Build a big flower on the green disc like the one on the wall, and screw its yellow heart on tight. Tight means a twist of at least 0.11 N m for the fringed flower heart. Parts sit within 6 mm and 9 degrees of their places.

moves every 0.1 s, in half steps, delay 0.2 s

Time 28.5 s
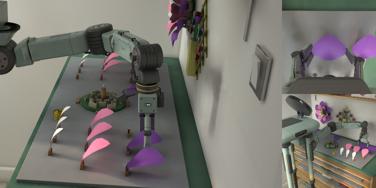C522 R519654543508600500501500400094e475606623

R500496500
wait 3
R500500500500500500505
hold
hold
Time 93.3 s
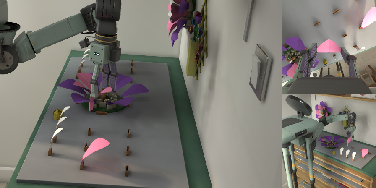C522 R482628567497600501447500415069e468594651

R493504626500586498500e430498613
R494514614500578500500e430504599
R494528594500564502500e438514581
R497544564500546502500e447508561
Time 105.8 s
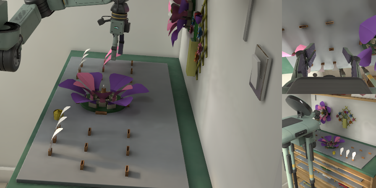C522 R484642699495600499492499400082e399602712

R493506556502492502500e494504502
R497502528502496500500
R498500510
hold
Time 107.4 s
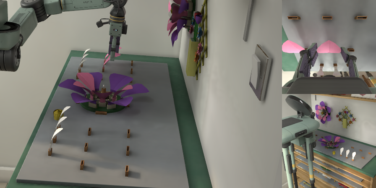C522 R481648716494600500501500400069e397606714

hold
hold
R500486500
R500470500e502480494
R500444500e506466488
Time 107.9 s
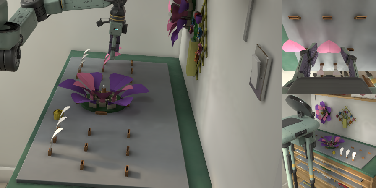C522 R481648716494600500501500400069e397606714

R500422496e512458484
R504408484500498500500e516456482
R507406468500494500500e520450478
R513420436500486498500e524460480
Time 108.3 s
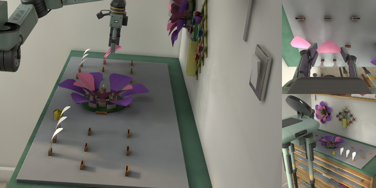C522 R481637715494600500501500400069e398600711

R520442406500480498500e528474485
R524468378500476498500e536488489
R527494365500474498500e538490487
R529520357500472498500e538488485
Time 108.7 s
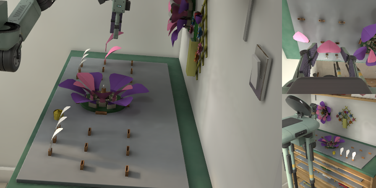C522 R484620703495600500510500401069e403591707

R529538353500470496500e542486481
R529556353500470496500e548488479
R529568359498472496500e564510481
R527568373498476498500e572526485
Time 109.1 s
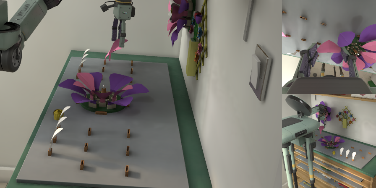C522 R490624669498600501533501406069e414588703

R522562388498478498500
R516542424500484498500
R509526454500490498500e532516491
R504514478498496498500e518520500
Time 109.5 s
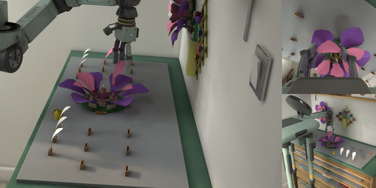C522 R495637644499600501549501413069e427591698

hold
hold
hold
hold
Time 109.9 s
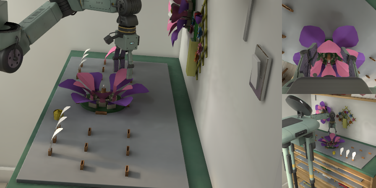C522 R496640639500600500551500414069e430593698

hold
R502504500
R502508502498500502500
R502512502
R500514500
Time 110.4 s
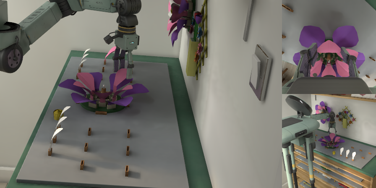C522 R496640639500600500551500414069e430594699

R500518498
R500522500
R500520502
R500514500
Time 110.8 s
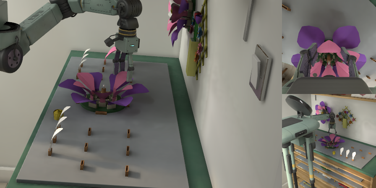C522 R496644640499600499551500414069e430596699

hold
R500502500
hold
hold
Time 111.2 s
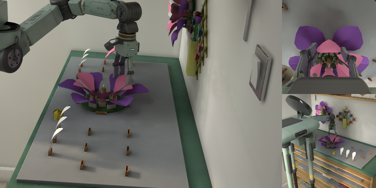C522 R496646640499600499551500414069e430597700

hold
R500500500500500500504
hold
R500498500
R500486500
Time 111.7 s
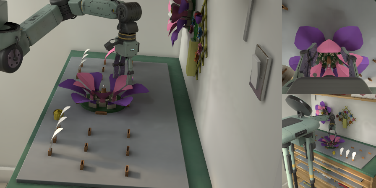C522 R496646640499600499551500414072e430597700

R500474502
R498468514500502500500
R495468532500504500509e478488506
R491480560500510500500e464498517
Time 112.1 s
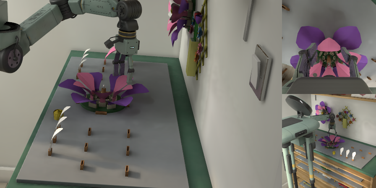C522 R496643640499600499551500414073e430596699

R486492590500514502500e451512529
R484500614500516502500e443526537
R481500628500518502500e437530537
R479500636500520502500e439532533
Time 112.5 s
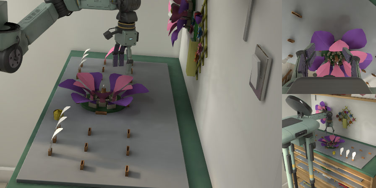C522 R495639652498600499545500411082e423596703

R479500634500520502500e444518523
R479502636502520502500e442494513
R479502636502520502500e450488507
R479504638502520502500e462506509
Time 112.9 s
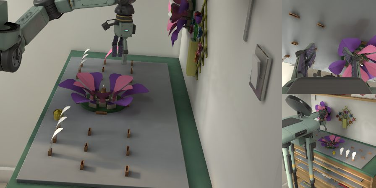C522 R490639683497600498531499405082e407601710

R481506638502520502500e476516510
R481510636502520502500e480496502
R481510636502520502500e490488498
R482508622502518502500e500494498
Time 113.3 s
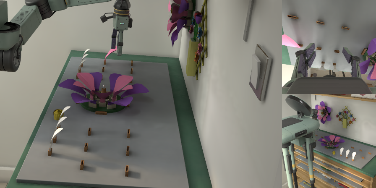C522 R486640709496600499518499402082e402602712

R486506602502516500500e508502500
R491504572502512500500
R495502544502506500500
R500502522502504500500
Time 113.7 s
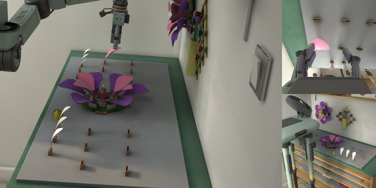C522 R482641737494600499503499400082e401602712

hold
R502500500502500500500
hold
R500504498
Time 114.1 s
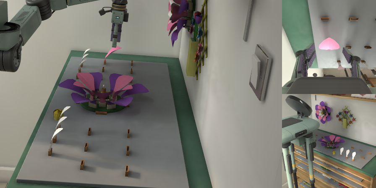C522 R481642741494600499501499400082e402603712

R496520498
R494534498
R496536500500498502500
R500526500502498500487
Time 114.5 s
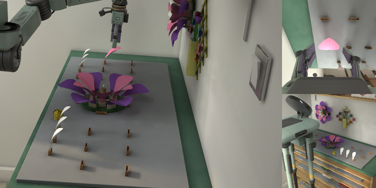C522 R481643741494600500501500400082e401603712

R500512500502500500500
hold
R500496500
hold
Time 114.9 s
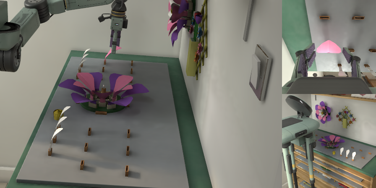C522 R480649741494600501502501400082e400606713

R500496500
R500496500
hold
R500498500500500500497
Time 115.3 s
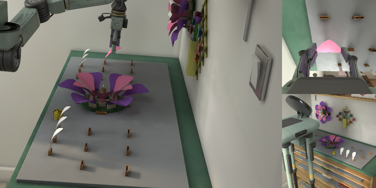C522 R481648741494600501502501400070e400606713

hold
R500500500500500500490
hold
R502498500498500500505
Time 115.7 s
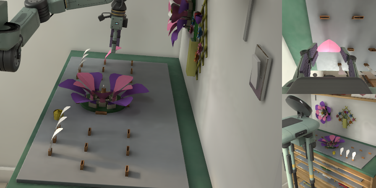C522 R480648741494600501502501400068e400606713

R500496500
R500498500500500500505
hold
R500500500
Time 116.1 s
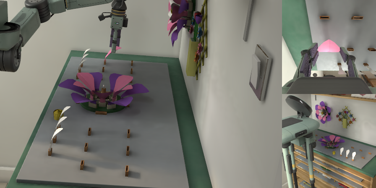C522 R481648741494600500502500400069e401606713

hold
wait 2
R500498500
R500496500
hold
